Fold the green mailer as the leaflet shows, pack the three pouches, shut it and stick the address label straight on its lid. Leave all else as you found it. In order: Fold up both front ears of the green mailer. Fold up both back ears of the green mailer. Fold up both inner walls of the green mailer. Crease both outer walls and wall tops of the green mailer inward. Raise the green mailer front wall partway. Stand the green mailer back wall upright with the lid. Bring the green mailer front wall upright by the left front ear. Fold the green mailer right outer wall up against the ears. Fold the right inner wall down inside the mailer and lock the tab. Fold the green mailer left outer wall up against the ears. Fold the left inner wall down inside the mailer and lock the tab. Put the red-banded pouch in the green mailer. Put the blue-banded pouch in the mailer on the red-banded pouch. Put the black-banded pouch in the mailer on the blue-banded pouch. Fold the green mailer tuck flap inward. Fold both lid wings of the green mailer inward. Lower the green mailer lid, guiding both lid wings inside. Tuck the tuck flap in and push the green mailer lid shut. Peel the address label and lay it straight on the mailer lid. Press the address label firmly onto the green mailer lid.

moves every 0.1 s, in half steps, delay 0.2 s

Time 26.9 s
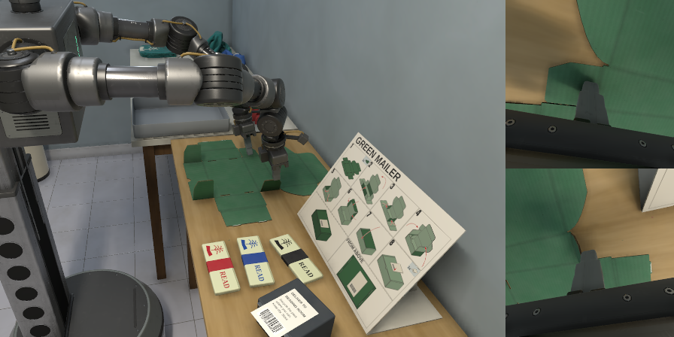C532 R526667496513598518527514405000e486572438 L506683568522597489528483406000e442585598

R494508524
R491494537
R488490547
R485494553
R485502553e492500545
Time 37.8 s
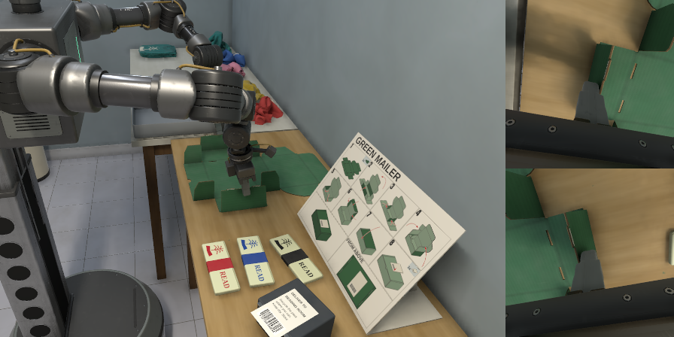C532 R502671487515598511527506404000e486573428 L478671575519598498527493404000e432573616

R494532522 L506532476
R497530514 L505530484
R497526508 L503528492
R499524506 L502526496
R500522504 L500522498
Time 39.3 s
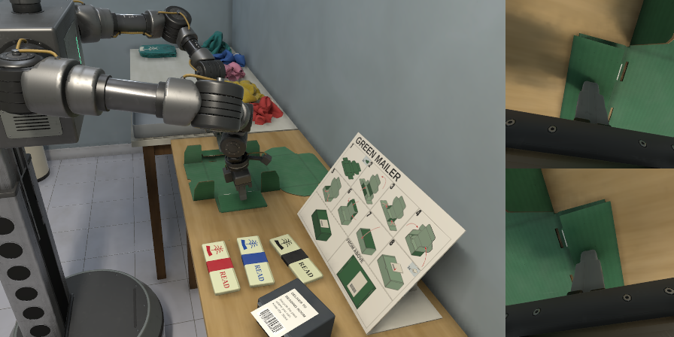C532 R501679493514598516527512404000e485578427 L480679569520598494527489404000e432577615

R519500429492500497500 L482502567510500503500
R515536451488500497500e499508494 L488536547512500503500
R508554481488500499500 L496554520510500503500
R502552500492500499500 L500552502508500503500
R497540506494500497500 L501538494506500503500
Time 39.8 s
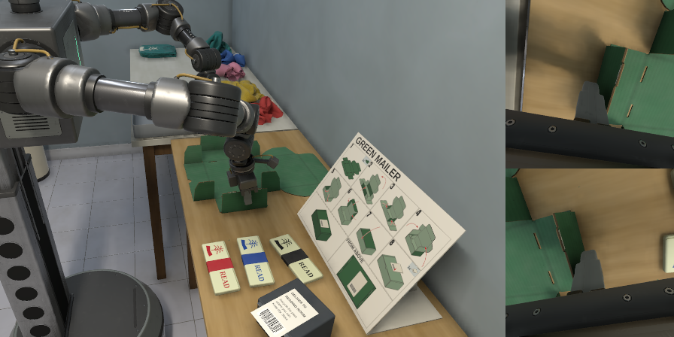C532 R505678479515598513527509404000e485577420 L477678581519598496527491404000e428577621

R498522502 L501520494
R498506502
R497502510 L503504488
R494502520 L506504480
R494502518 L506504480
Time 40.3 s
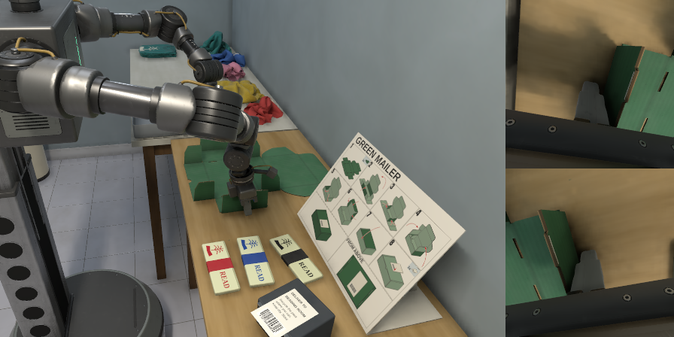C532 R505684480516598509527505404000e485581424 L477684581518598500527495404000e430580617

L503502486
R500494504504500502500 L503494490496500498500
R500484504506500503500 L503484492494500497500
R499472508508500501500 L503472492492500497500
R497464512510500501500 L501466490490500497500
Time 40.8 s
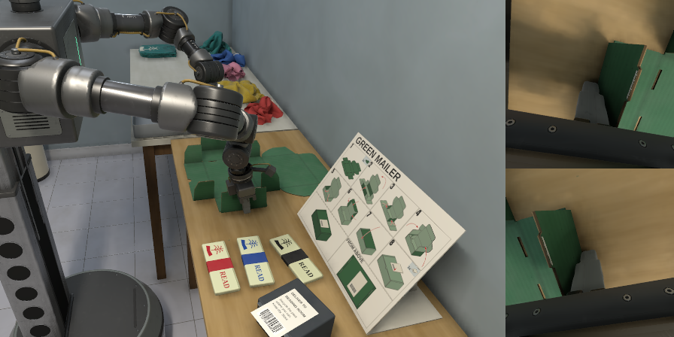C532 R504684482515598510527506404000e485580424 L478683579518598500527495404000e431580617

R494460520510500503500 L504462482488502497500
R492460525512500503500 L506460474488502497500e495476508
R491464531512500503500 L509462469488500497500
R491468535512500503500 L511468463486500497500
R490476539512498503500 L512476459486500497500
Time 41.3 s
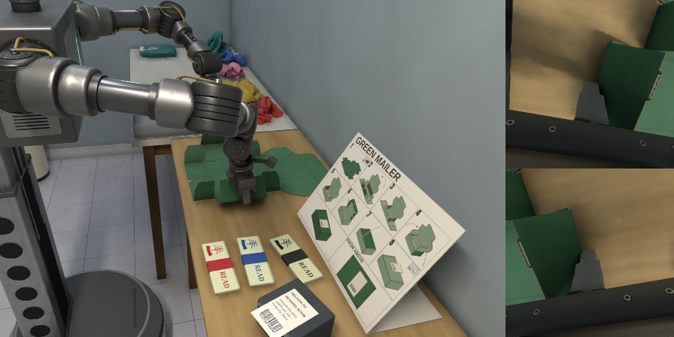C532 R503674485514598518526514404000e485576420 L478675576520598492527487404000e428574620

R491484537512498503500 L512486461490500497500
R493492528508500503500e501494508 L511490473494500497500
R496494518506500503500 L506492480494500497500
R497496510
hold
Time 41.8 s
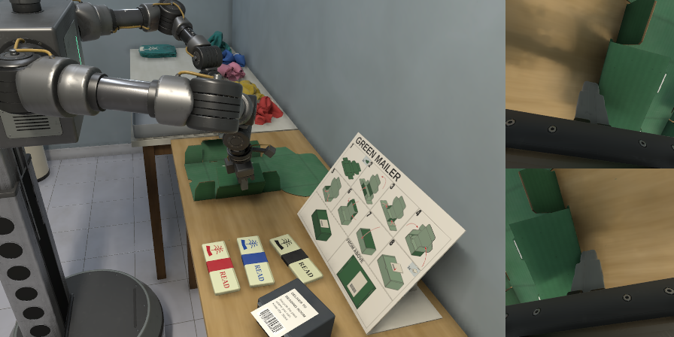C532 R501669493511596525526522406000e485574421 L481669568523596485526479406000e429574619

hold
hold
R503494484498500500500 L497490514504500500500
R509488467496500500500 L493478530506500503500
R515480443494500497500 L491454535510500503500
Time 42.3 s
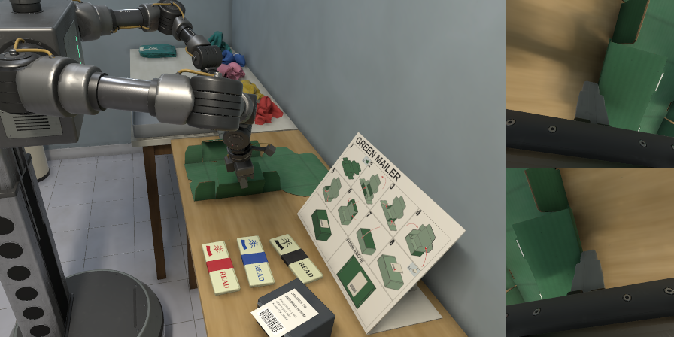C532 R501669493511596526527522406000e485574420 L481669567523596484526478406000e429573620

R511476427492500497500 L491432527514500503515
R471474439490502497500 L501428494516500503500
R429476461488506497500 L508442455514500505537e542448442
R413482484492524501500 L511470427512500505500e553468425
R416488500495546508500 L514492415510500503539e556486415
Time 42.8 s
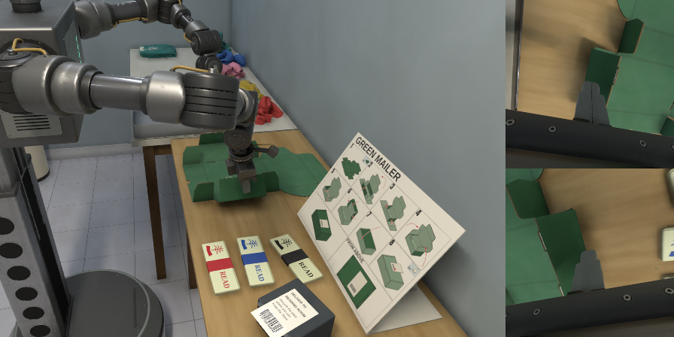C532 R499663479513597519526515405000e483568411 L480655571521598494527488404013e431561616

R431496512497560510500 L516502409508500503500e555496407
R444498515499564510500 L519504407506500503533e549502406
R450502515501566512500 L517510407506500501500e543506404
R452502516503568512500 L514520411506500501516
R452502518503570510500e504500547 L510548431506500501500
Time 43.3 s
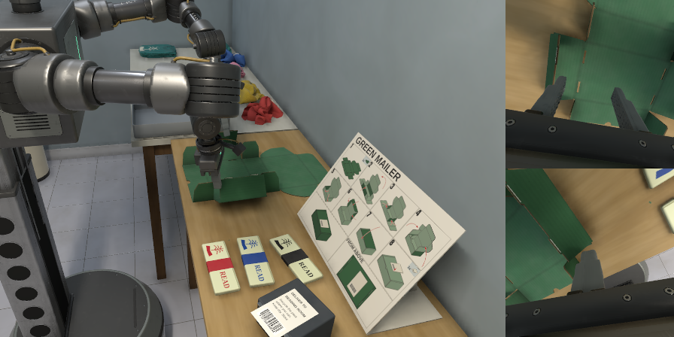C532 R480661480513599510479513403000e485566421 L484653547518598501527497404080e445559591

R454500518503568510500e502498546 L506578456
R454500520503566510500 L503596484500500500500
R456502520503568510500 L502598498
R454508520501568512500 L500586500
R458516520503562510500 L498566500
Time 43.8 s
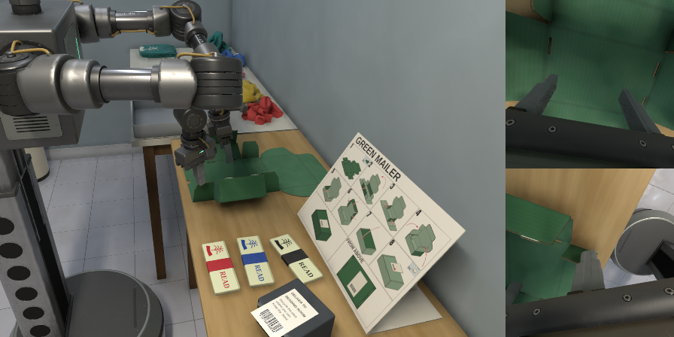C532 R467661484509599506424511435000e486568432 L486671534517598505527500404089e450575577

R470534521501546506500 L498546502
R482552522502528504500 L500532500
R492552519502512502500 L500516500
R501542514500504502500
R505524509
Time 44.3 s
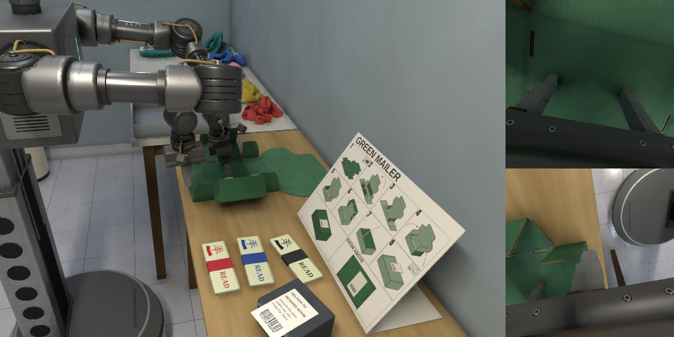C532 R459670490505600505404506473000e485578440 L486683534517598505527500404089e450582576

hold
hold
hold
hold
hold
